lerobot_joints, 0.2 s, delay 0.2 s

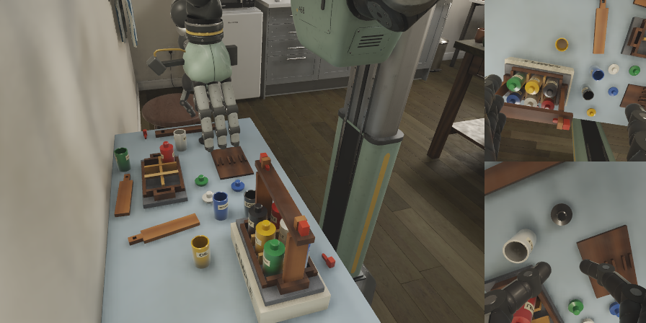R joints 94 47 -117 122 -68 -7 -1, 400 -218 145, -5 1 -100, -96 29 5, 30, tips 0 -25 145, 23 99 132, 0 23 147, -23 97 134. L joints 138 47 -131 122 -71 24 -107, 455 264 365, 0 0 -100, 9 -100 0, 126, tips 0 76 145, 23 -74 147, 0 -74 147, -23 -74 147. Torso joints 837. Base. Camera 552 812 657, -23 -79 -57, -96 28 0
{"right_j1.pos": 94.0, "right_j2.pos": 46.7, "right_j3.pos": -116.9, "right_j4.pos": 121.6, "right_j5.pos": -67.9, "right_j6.pos": -7.3, "right_j7.pos": -0.9, "right_grip.pos": 24, "right_thumb_x.pos": 0.0, "right_thumb_y.pos": -24.6, "right_thumb_z.pos": 144.8, "right_index_x.pos": 23.0, "right_index_y.pos": 99.2, "right_index_z.pos": 132.2, "right_middle_x.pos": 0.0, "right_middle_y.pos": 23.2, "right_middle_z.pos": 146.7, "right_ring_x.pos": -23.0, "right_ring_y.pos": 96.8, "right_ring_z.pos": 134.2, "left_j1.pos": 138.0, "left_j2.pos": 46.5, "left_j3.pos": -130.5, "left_j4.pos": 121.6, "left_j5.pos": -71.4, "left_j6.pos": 24.5, "left_j7.pos": -107.3, "left_grip.pos": 100, "left_thumb_x.pos": 0.0, "left_thumb_y.pos": 75.7, "left_thumb_z.pos": 144.9, "left_index_x.pos": 23.0, "left_index_y.pos": -74.1, "left_index_z.pos": 146.5, "left_middle_x.pos": 0.0, "left_middle_y.pos": -74.1, "left_middle_z.pos": 146.5, "left_ring_x.pos": -23.0, "left_ring_y.pos": -74.1, "left_ring_z.pos": 146.5, "t1.pos": 836.5, "forward.pos": 0.0, "left.pos": 0.0, "turn_left.pos": 0.0}

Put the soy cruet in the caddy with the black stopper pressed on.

{"right_j1.pos": 87.3, "right_j2.pos": 53.1, "right_j3.pos": -118.4, "right_j4.pos": 118.4, "right_j5.pos": -62.8, "right_j6.pos": -12.3, "right_j7.pos": 7.1, "right_grip.pos": 25, "right_thumb_x.pos": 0.0, "right_thumb_y.pos": -25.0, "right_thumb_z.pos": 144.9, "right_index_x.pos": 23.0, "right_index_y.pos": 103.8, "right_index_z.pos": 127.7, "right_middle_x.pos": 0.0, "right_middle_y.pos": 23.8, "right_middle_z.pos": 147.0, "right_ring_x.pos": -23.0, "right_ring_y.pos": 100.4, "right_ring_z.pos": 130.9, "left_j1.pos": 137.9, "left_j2.pos": 46.5, "left_j3.pos": -130.6, "left_j4.pos": 121.5, "left_j5.pos": -71.4, "left_j6.pos": 24.5, "left_j7.pos": -107.4, "left_grip.pos": 100, "left_thumb_x.pos": 0.0, "left_thumb_y.pos": 75.8, "left_thumb_z.pos": 144.9, "left_index_x.pos": 23.0, "left_index_y.pos": -74.1, "left_index_z.pos": 146.5, "left_middle_x.pos": 0.0, "left_middle_y.pos": -74.1, "left_middle_z.pos": 146.5, "left_ring_x.pos": -23.0, "left_ring_y.pos": -74.1, "left_ring_z.pos": 146.5, "t1.pos": 836.0, "forward.pos": -0.1, "left.pos": 0.0, "turn_left.pos": 0.0}
